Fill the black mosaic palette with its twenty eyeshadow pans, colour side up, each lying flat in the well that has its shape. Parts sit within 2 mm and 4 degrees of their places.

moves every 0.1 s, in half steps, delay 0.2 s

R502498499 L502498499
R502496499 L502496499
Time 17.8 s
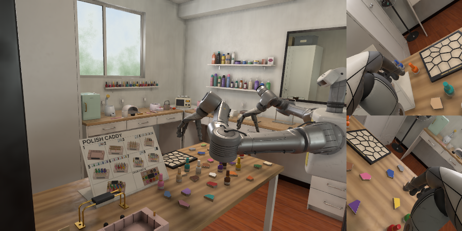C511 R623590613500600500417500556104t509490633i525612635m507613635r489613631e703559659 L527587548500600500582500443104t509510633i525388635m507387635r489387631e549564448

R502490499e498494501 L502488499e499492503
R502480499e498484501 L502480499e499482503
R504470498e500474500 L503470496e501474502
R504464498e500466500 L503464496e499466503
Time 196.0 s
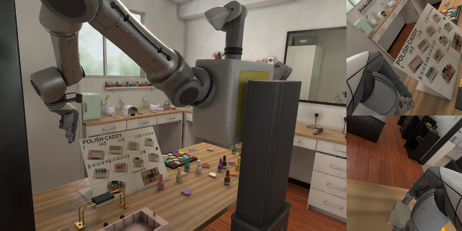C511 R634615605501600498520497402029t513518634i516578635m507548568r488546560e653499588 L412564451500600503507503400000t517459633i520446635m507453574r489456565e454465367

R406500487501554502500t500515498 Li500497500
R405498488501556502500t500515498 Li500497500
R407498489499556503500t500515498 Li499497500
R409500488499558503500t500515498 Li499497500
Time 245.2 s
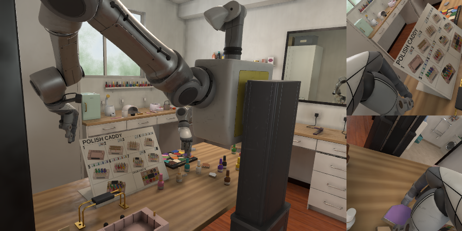C511 R524615560500600496507496400023t514523634i517575636m507549568r489546560e579515612 L412564451500600503507503400000t517459633i520446635m507453574r489456565e455465367

R504500603501540502500t500515497
R504500603503540501500t500515497
R504498603502540499500t500515497 Li500497500
R502500604500538500500t500515497e524502498 Li500497500
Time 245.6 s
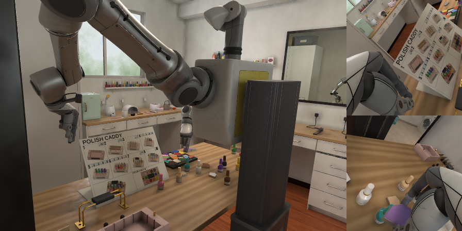C511 R525615583499600497477497403023t514523634i517575636m507549568r489546560e594515612 L412564451500600503507503400000t517459633i520446635m507453574r489456565e455465367

R501504602501536502500t500515497 Li500497500
R503512601503534501500t500515497 Li499497500
R504526598503530501500t501515497 Li499497500
R502542588503528501500t501515497 Li500497500
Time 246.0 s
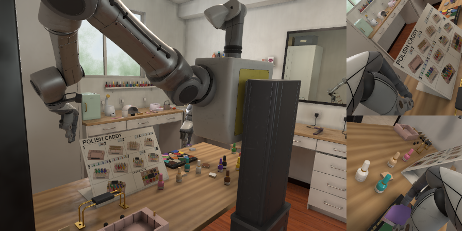C511 R526616606498600497450496413023t514523634i517575636m507549568r489546560e601515612 L412564451500600503507503400000t517459633i520446635m507453574r489456565e454464367

R501564565503524501500t501515497i501486497 Li500497500
R499572544503520501500t501515497 Li500497500
R500566521503514501500t501515497 Li500498500
R500550504503508501500t501515497
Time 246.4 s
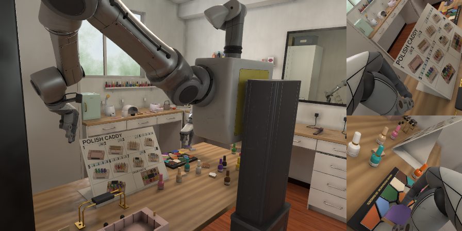C511 R527624622498600497435496424023t514523634i517575636m507549568r489546560e600524611 L412564451500600503507503400000t517459633i520446635m507453574r489456565e454464367

R501524497503504501500t501515497
Rt501515497 Li500497500
R501498497t501515497 Li500497500
Rt501515497 Li500497500
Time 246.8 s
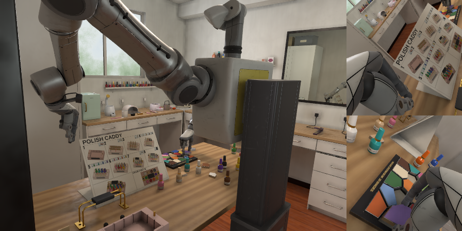C511 R527635626498600498430497429023t514523634i516575636m507549568r489546560e598533610 L412564451500600503507503400000t517459633i520446635m507453574r489456565e454464367

R499500498t501515497 Li500497500
R499504498t501515497 Li500497500
R499508498499502498500t501515497 Li500497500
R499510498t501515497 Li500497500
R499512498t501515497 Li500497500
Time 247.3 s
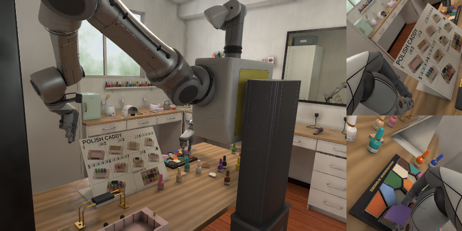C511 R527636626498600498430497429023t514523634i516575636m507549568r489546560e598533610 L412564451500600503507503400000t517459633i520446635m507453574r489456565e454464367

R501512497t501515497 Li499497500
R501510497t501515497 Li499498500
R502506499t501515497
R502504499t500509498i501491498
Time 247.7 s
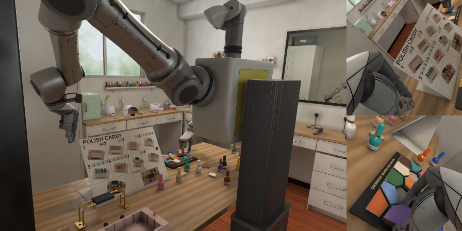C511 R526638626498600498429497429023t514523634i516575636m507549568r489546560e596535609 L412564451500600503507503400000t517459633i520446635m507453574r489456565e454464367

Rt500501500i500498500 Li500497500
R502502499498500501500t500499500i500501500 Li500497500
Li500497500
Rt500499500 Li500497500
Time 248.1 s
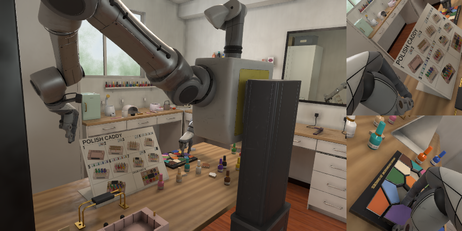C511 R526639625498600498429498429024t514522634i516576636m507549568r489546560e596536609 L412564450500600503507503400000t517459633i519446635m507453574r489456565e454464367

Rt500498500i500501500 Li500497500
Rt499495500i500504500 Li500497500
Rt499493500i500507499m500499505r500498504 Li500497500
Rt499493500i500504499m500499506r500499506 Li500497500
R502500499t500498501m500500506r500499506 Li500497500
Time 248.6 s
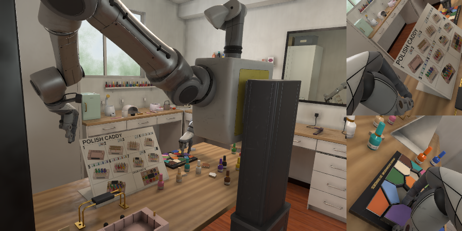C511 R526639625498600497429497430027t514521634i516579636m507549568r489546560e596536609 L412564451500600503507503400000t517459633i520446635m507453574r489456565e454464367

Rm500500506r500499506 Li500497500
Rt500502500m500499505r500499505 Li500497500
Rm500499504r500499504 Li500497500
Li500497500
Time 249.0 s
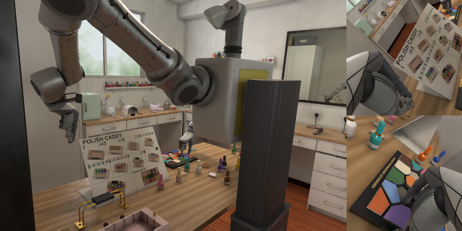C511 R526640625498600497429497430034t513515634i516583635m507548575r489544567e596537609 L412564451500600503507503400000t517459633i520446635m507453574r489456565e454464367

Rt500502500m500500502 Li500498500
R502492499m500500501
R502476499
R502462499 Li500497500
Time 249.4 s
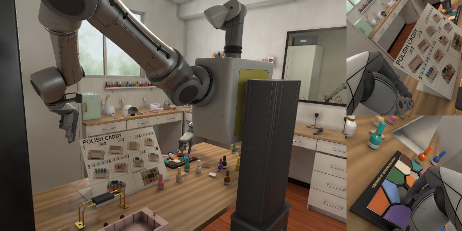C511 R526640625498600497429497430032t513517634i516583635m507547580r489543571e596537609 L412564451500600503507503400000t517459633i520446635m507453574r489456565e454464367

R501456497t500501500 Li500497500
R501464497 Li500497500
R502480499 Li500497500
Li500497500
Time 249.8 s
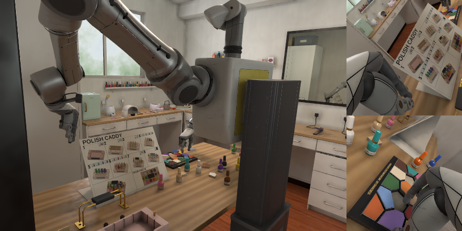C511 R526632625498600498429497430031t513518634i516583635m507547580r489543571e598531610 L412564451500600503507503400000t517459633i520446635m507453574r489456565e454464367

Li499497500
Li499497500
R502498499i500500501 Li500498500
Rt499495501i500506502
Rt498485502i500517502
Rt496477500i500523499 Li500497500
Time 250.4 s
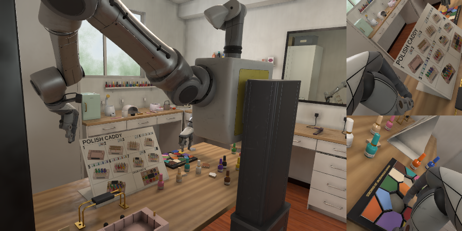C511 R526631625498600497429497430031t513518634i516583635m507547580r489543571e599530610 L412564451500600503507503400000t517459633i519446635m507453574r489456565e454464367

Rt497478498i501521497 Li500497500
Ri500512497 Li500497500
Li500497500
Li500497500
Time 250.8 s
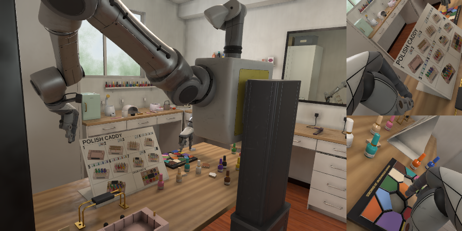C511 R526631625498600497429497430065t510496635i516607636m507547580r489543571e599530610 L412564451500600503507503400000t517459633i520446635m507453574r489456565e454464367

Li499497500
Li499497500
Li500498500
hold
R501488497t501505500i500492501
R501470493500496500500t501508500i500489501 Li500497500
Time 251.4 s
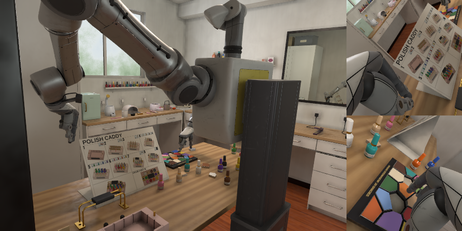C511 R526631625498600497429497430073t509490633i516612634m507547580r489543571e599530610 L412564451500600503507503400000t517459633i520446635m507453574r489456565e454464367

R501458477500490500500t501510501i500488501 Li500497500
R498460451500480500500t501510501i500490500 Li500497500
R496470427500468500500t502510499i500490496 Li500497500
R493482413500458500500t502510496i500489492 Li500497500
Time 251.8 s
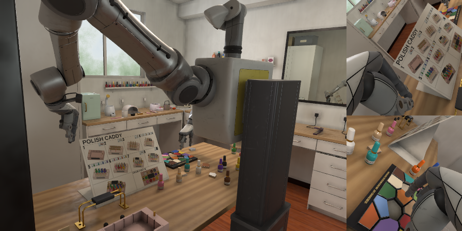C511 R526625622498600498433497426058t510499634i516599635m507547580r489543571e600525611 L412564451500600503507503400000t517459633i520446635m507453574r489456565e454464367

R493490408500452500500t502509493i500490490 Li499497500
R492496406500448500500t502508491i500491492 Li499497500
R495498407497446499500t502509492i500496496 Li500498500
R496498409497444499500t501504496i500497499
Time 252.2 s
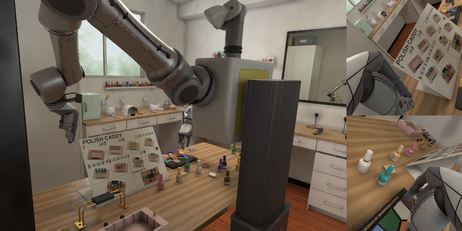C511 R524621603498600498460498408037t513513629i516584626m507547580r489543571e597521612 L412564451500600503507503400000t517459633i520446635m507453574r489456565e454464367

R494498410499442498500t500502498i500498500e430496497
R494500410499442498500e422496495 Li500497500
R493504408499444498500t500502499 Li500497500
R494510405499446498500t500503500 Li500497500
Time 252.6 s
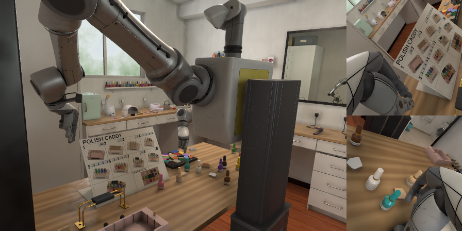C511 R522621584500600498501498400029t514518623i517580624m507547580r489543571e586520612 L412564451500600503507503400000t517459633i520446635m507453574r489456565e454464367

R495520412500450500500t500501501i500498500 Li500497500
R497534420500458500500t500503500i501495498m500500498r500500498 Li500497500
R499542439500468500500t500501500i500501500m500500501r500500501 Li500497500
R499546464498476501500t500500499i500499500m500500501r500500501 Li499497500
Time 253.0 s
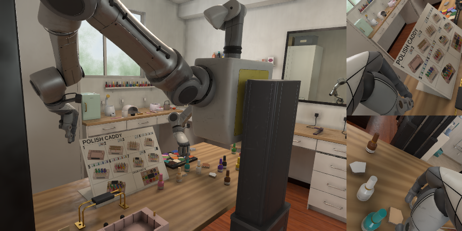C511 R519625565501600498539498408026t515520623i517578624m507547580r489543571e569521610 L412565451500600503507503400000t517459633i520446635m507453574r489456565e454464367

R501536486498486501500t500500499i499503501m500500501r500500501 Li499497500
R504518495 Li500498500
R504504498i500502500
R502498499500500500500
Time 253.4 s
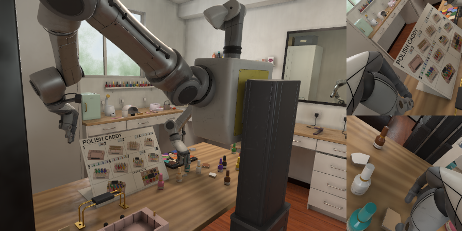C511 R519634558501600497553497415025t515522622i517578623m507547581r489543572e559529606 L412565451500600503507503400000t517459633i519446635m507453574r489456565e454464367

Li500497500
Li500497500
R503504501 Li500497500
R503514501500502500500 Li500497500
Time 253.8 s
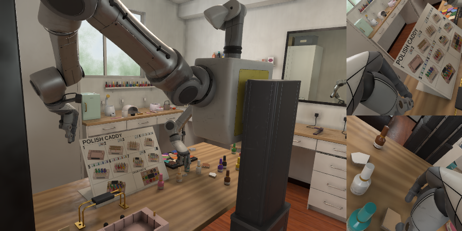C511 R519634557501600497553497415026t515522622i517580623m507547580r489543571e558529606 L412565450500600503507503400000t517459633i520446635m507453574r489456565e454464367

R500524500502504499500 Li500497500
R500530500502504499500 Li499497500
R502530499 Li499497500
R502526499 Li500498500
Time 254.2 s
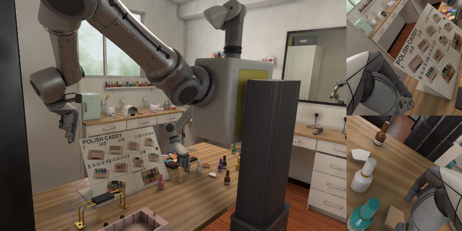C511 R518637558502600498552497414026t515522622i517580623m507547580r489543571e558531605 L412564451500600503507503400000t517459633i520446635m507453574r489456565e454464367

R503520501
R503512501
R502504499 Li500497500
R502500499 Li500497500
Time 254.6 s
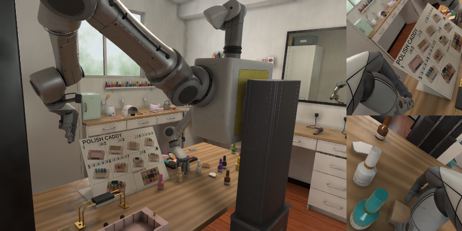C511 R518643558502600498551497414026t515522622i517580623m507547580r489543571e557536604 L412565451500600503507503400000t517459633i520446635m507453574r489456565e454464367

Li500497500
Rt500501500i500499500 Li500497500
Rt501504500i501495500 Li500497500
Li499497500
Rt500504500i500495500 Li499497500
Rt501504500i500495500 Li500498500
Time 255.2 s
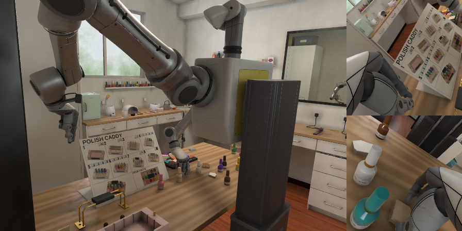C511 R518644558502600498551497414022t515524622i517577623m507547580r489543571e557537603 L412565451500600503507503400000t517459633i520446635m507453574r489456565e454464367

Ri500495500
Rt500501500i500498499
Rt500507499i501493497m500500497r500500498 Li500497500
Rt501512497i502488495r500500497 Li500497500
Rt501514497i502487495m500500496r500500497 Li500497500
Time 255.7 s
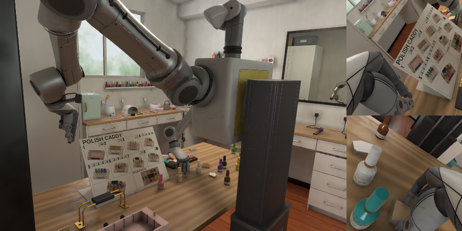C511 R518644558502600498551497414018t516526622i517574624m507547580r489543571e557536603 L412565451500600503507503400000t517459633i520446635m507453574r489456565e454464367

Rt501515496i502486495m500500497r500500497 Li500497500
Rt501515496m500500497r500500497 Li500497500
Rt501515496m500500497r500500497 Li500497500
Rt501514496m500500497r500500497 Li499497500
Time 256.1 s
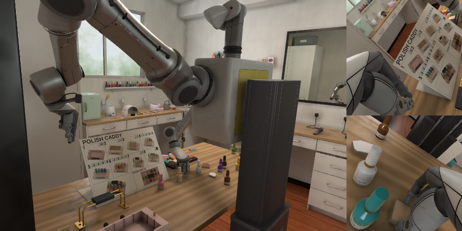C511 R518644558502600498551498414018t516526622i517574624m507547576r489543568e557536603 L412565451500600503507503400000t517459633i520446635m507453574r489456565e454464367

Rt501514496m500500497r500501497 Li499497500
Rt501514496m500500497r500501497 Li500498500
R503496501t501514496m500500497r500501497
R503490501t501514496m500501497r500501498
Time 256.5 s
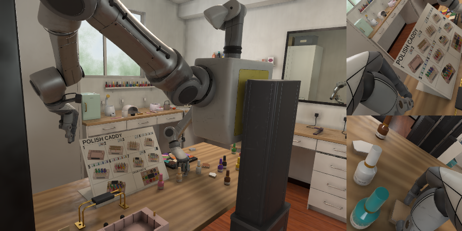C511 R518644558502600498551498414018t516526622i517574624m507547572r489544564e557536603 L412565451500600503507503400000t517459633i519446635m507453574r489456565e454464367

R502476499t501514496 Li500497500
R503458501500496500500t501514496r499502499 Li500497500
R499436507500484500500t501514496 Li500497500
R497420515500474500500t501514496 Li500497500
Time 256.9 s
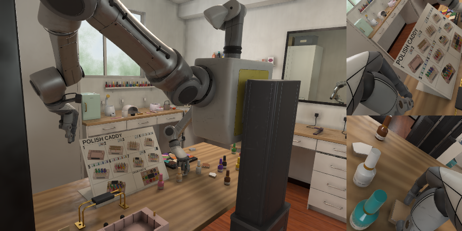C511 R518641558502600498551498414019t516526622i517574624m507548568r489545561e557535604 L412565451500600503507503400000t517459633i520446635m507453574r489456565e454464367

R492416532500466500500t501514496e479436503 Li500497500
R488420552499460498500t501514496e474434498 Li499497500
R484438570499454498500t501514496 Li499497500
R480458584499448498500t501514496 Li500498500
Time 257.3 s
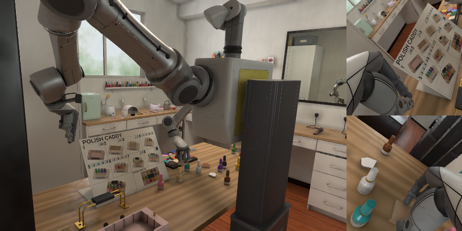C511 R517626561501600499565498424019t516526622i517574624m507548568r488547560e556522606 L412564450500600503507503400000t517459633i520446635m507453574r489456565e454464367

R478476589502446499500t501514496
R477488592502444499500t501514496
R477494592502444499500t501514496 Li500497500
R477498592502444499500t501514496 Li500497500
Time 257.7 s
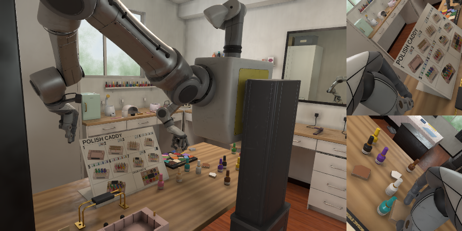C511 R513616579502600498588498453019t516526622i517574624m507548568r488547560e550513605 L412565451500600503507503400000t517459633i520446635m507453574r489456565e454464367

R477500592503442501500t501514496 Li500497500
R477500592503442501500t501514496 Li500497500
R477502592504444500500t501514496 Li500497500
R478506594503446501500t501514496 Li499497500
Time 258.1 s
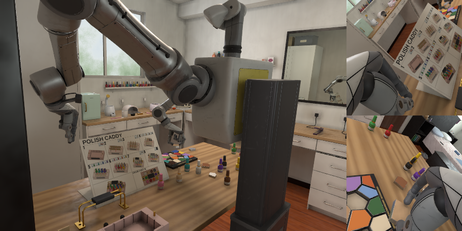C511 R508615599502600499600498494019t516526622i517574624m507548568r488547560e545511602 L412565451500600503507503400000t517459633i520446635m507453574r489456565e454463367

R477518592503448501500t501514496 Li499497500
R480536588503450501500t501514496 Li500498500
R485556572503456501500t501514496
R490568553504464503500t501514496
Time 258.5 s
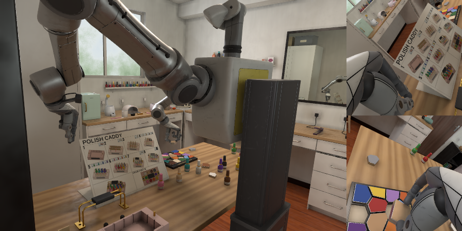C511 R503617619503600500594498534019t516526622i517574624m507548568r488547560e541512600 L412565451500600503507503400000t517459633i519446635m507453574r489456565e454463367

R494566531504472503500t501514496 Li500497500
R499556514503480501500t501514496 Li500497500
R502534504t501514496 Li500497500
Rt501514496 Li500497500
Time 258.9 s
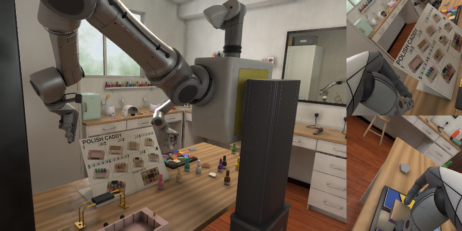C511 R501629631502600501583498556019t516526622i517574624m507548568r488547560e539522598 L412565451500600503507503400000t517459633i520446635m507453574r489456565e454463367

Rt501514496 Li500497500
R503500501501498502500t501514496 Li500497500
Rt501514496 Li499497500
Rt501514496 Li499498500
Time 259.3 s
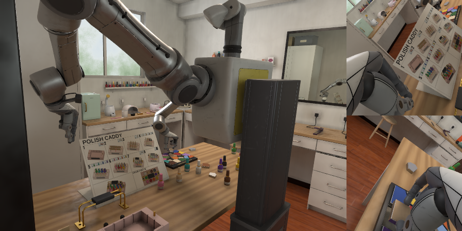C511 R501635632502600502579497561019t516526622i517574624m507548568r488547560e538526597 L412565451500600503507503400000t517459633i520446635m507453574r489456565e454463367

Rt501514496
R502502499501500502500t501514496
R501506497t501514496 Li500497500
R503512496501500502500t501514496 Li500497500
R502516499t501514496 Li500497500
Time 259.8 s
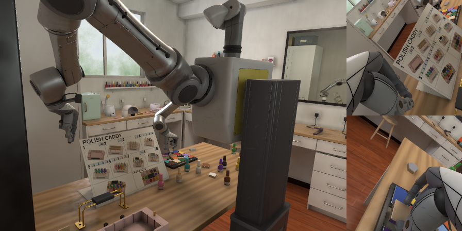C511 R500636632502600502579497562019t516526622i517574624m507548568r488547560e538526597 L412565451500600503507503400000t517459633i519446635m507453574r489456565e454463367

R503516501t501514496 Li500497500
R504514500t501514496 Li500497500
R504510500t501514496 Li500497500
R502506499t501512497i502488496 Li500497500
